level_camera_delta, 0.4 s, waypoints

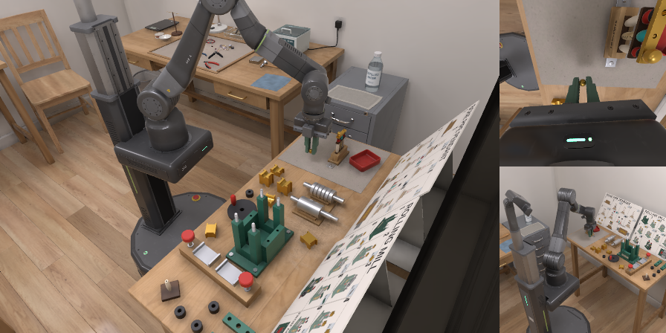R 155 694 899, 0 100 0, 86 0 -52, 12. Base. Camera 753, -5 64 77, 100 7 0

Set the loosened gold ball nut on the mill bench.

R495537498500514500488 B500500500
